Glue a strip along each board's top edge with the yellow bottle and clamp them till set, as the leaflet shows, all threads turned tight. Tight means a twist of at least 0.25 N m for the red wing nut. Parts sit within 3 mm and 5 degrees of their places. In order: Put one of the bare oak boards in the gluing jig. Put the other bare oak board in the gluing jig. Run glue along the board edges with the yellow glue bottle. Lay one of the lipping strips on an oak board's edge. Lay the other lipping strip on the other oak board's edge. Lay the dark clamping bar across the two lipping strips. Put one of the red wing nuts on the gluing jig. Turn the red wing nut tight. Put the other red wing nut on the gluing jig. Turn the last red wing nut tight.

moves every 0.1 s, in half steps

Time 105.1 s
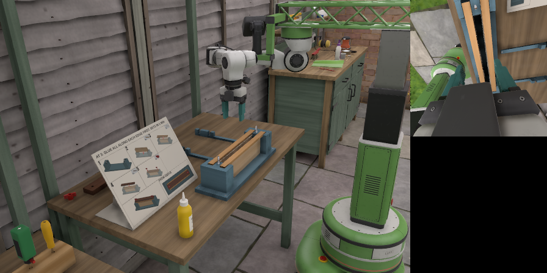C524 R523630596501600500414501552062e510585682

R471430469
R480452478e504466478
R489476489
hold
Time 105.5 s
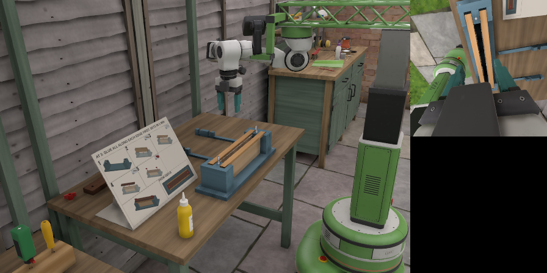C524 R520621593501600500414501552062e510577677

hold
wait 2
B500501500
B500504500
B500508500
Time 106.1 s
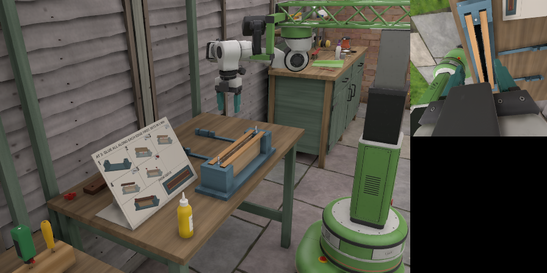C524 R519621592500600500414500552062e510578676

B500511500
B500515500
B501519500
B501522499
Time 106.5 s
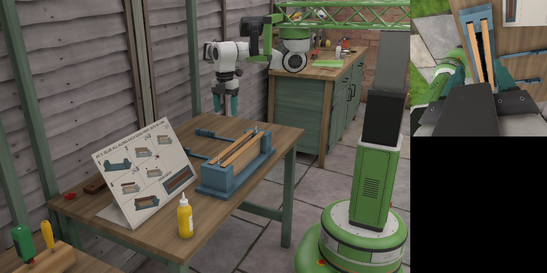C524 R516621586500600500414500552062e507578671

B500526499
B500529500
B501533500
B501536500
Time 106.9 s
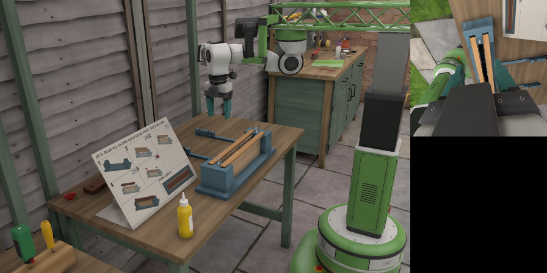C524 R509621576500600500414500552062e500578660

B501539500
B501542499
B501544499
B500547500
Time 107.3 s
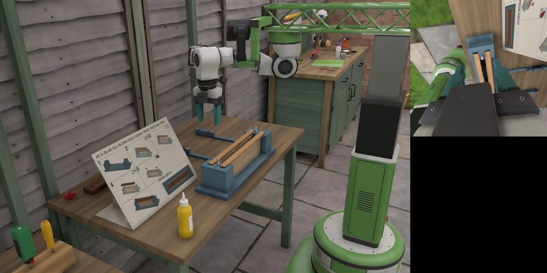C524 R498621559500600500414500552062e490578645

B500549500
B501551499
B502553499
B501554500
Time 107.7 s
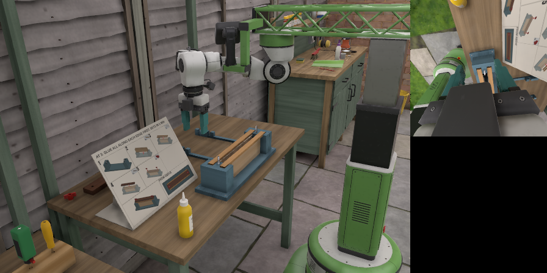C524 R486621539500600500415500552062e479578626

B501555500
B501557499
B501558499
B501558499
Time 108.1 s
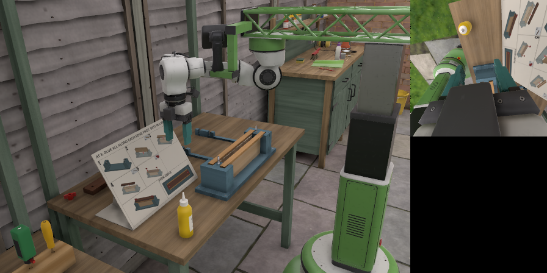C524 R474621521500600500415500552062e466578606

B501558500
B501559500
B501559499
B501558499
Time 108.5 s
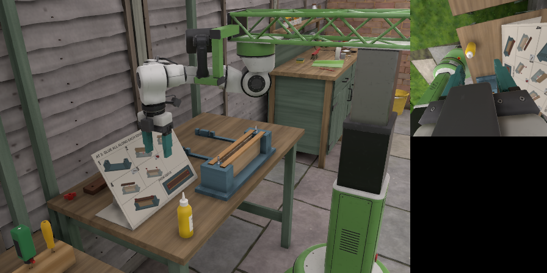C524 R459621497500600500415500552062e452578584

B501557500
B501556500
B501555499
B501554499
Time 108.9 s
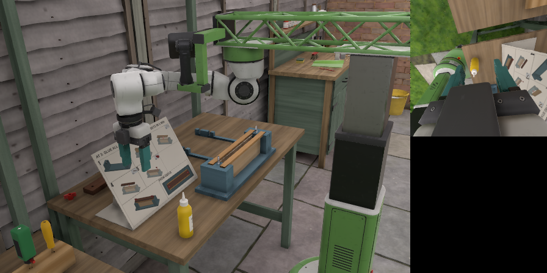C524 R446621476500600500415500552062e439578563

B501552500
B501550500
B501548499
B501545499
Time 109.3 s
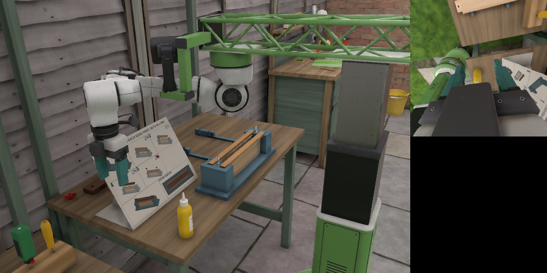C524 R434621458500600500415500553062e428578544

B501543500
B501541500
B501538499
B501534499
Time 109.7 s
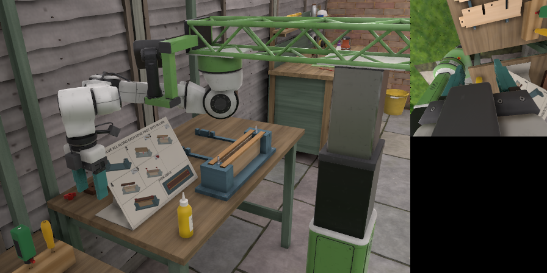C524 R426621445500600500415500553062e418578529

B500531500
B500528500
B501524500
B501521500
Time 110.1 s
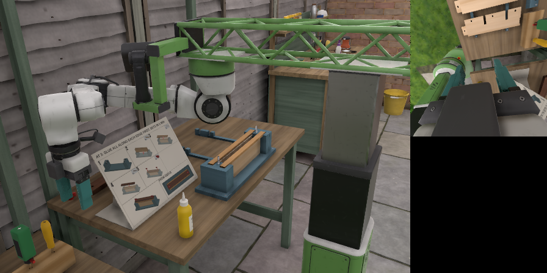C524 R419621434500600500415500553062e411578519

B500517500
B500513500
B500510500
B500506500
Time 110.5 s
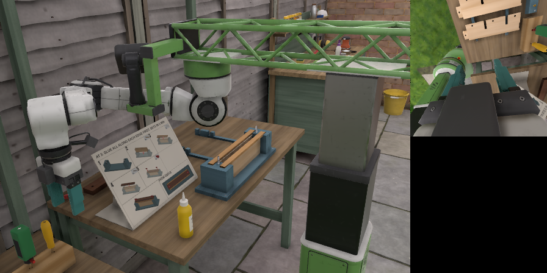C524 R416621429500600500415500553062e408578514

hold
hold
hold
R498498504500502500532
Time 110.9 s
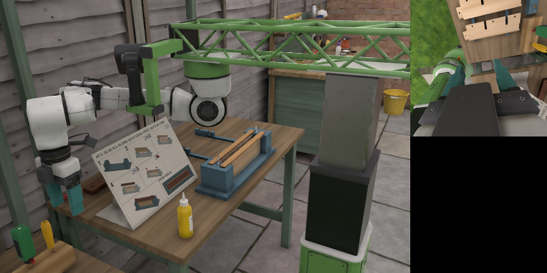C524 R416621429500600500415500553062e408578513

R486494523500510500500e501484526
R471488545500522500500e505462551
R452482574500536500500e508460579
R440478592500546500500e511474594
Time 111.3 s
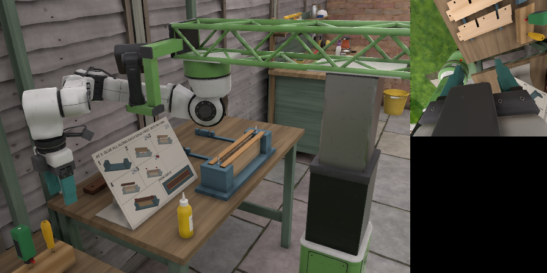C524 R410619438500600500424500565066e409572523

R433476606500550500500e516482600
R433476608500552500500e520484597
R431474608500552500500e525486591
R433476608502552500500e528486583
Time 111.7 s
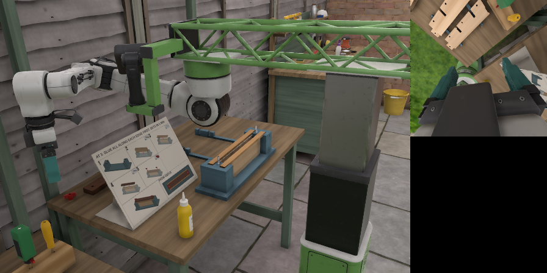C524 R396614460500600499453501588094e413569544

R438482612502554500500e532488582
R446488617500556500500e536492582
R459500623500556500500e543500589
R471508624500556500500e547504587
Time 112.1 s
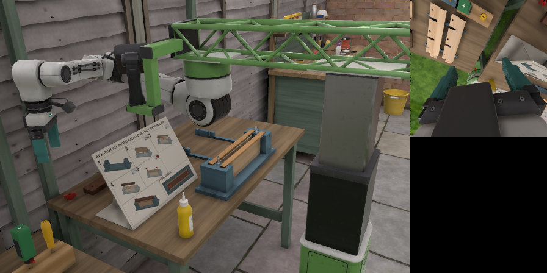C524 R384612488500600499497501600094e421567562

R485520625502556500500e554504586
R497530624502556500500e561512589
R508538623500554500500e568516587
R514542622500554500500
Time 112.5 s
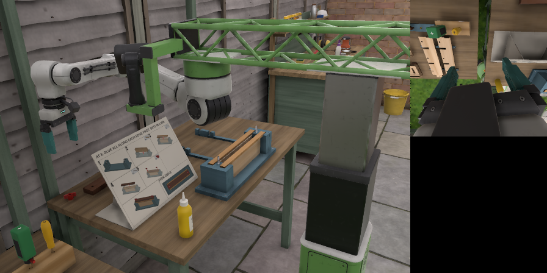C524 R383618511500600499533500595094e434570581

R518544620500552500500
R520546621502552500500
R520544621502552500500e578518560
R520544619500552500500e579522554
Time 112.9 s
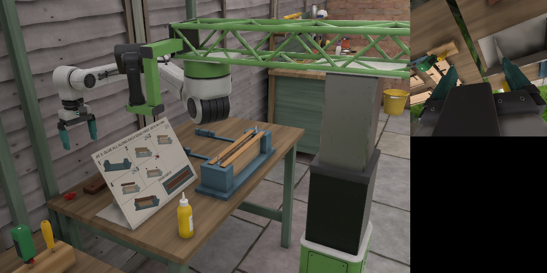C524 R387627537500600500566500575094e450575596

R518544620500552500500e578524548
R518544620500552500500e576524542
R518544620500552500500e575522536
R520544621500552500500
